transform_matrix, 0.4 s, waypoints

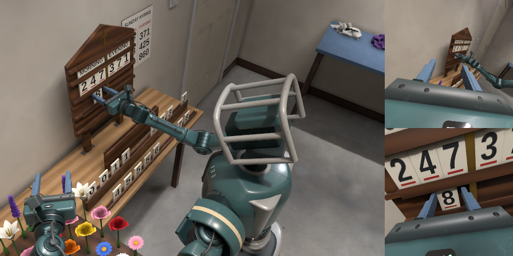R 731 -165 323, 100 -7 0, -7 -100 0, 58. L 461 334 479, 67 -74 -3, -74 -67 0, 62. Base. Camera -33 686 1212, 27 -68 -68, -87 -47 13
right matrix: -0.001 -0.069 0.998 0.731 -0.002 -0.998 -0.069 -0.165 1.000 -0.002 0.001 0.323; gripper: 0.058
left matrix: 0.017 -0.745 0.667 0.461 -0.024 -0.667 -0.744 0.334 1.000 -0.003 -0.029 0.479; gripper: 0.062
base: 0.000 0.000 0.000

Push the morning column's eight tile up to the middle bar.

right matrix: -0.002 -0.170 0.985 0.727 0.000 -0.985 -0.170 -0.192 1.000 -0.001 0.002 0.324
left matrix: 0.017 -0.744 0.667 0.461 -0.023 -0.668 -0.744 0.334 1.000 -0.003 -0.029 0.478
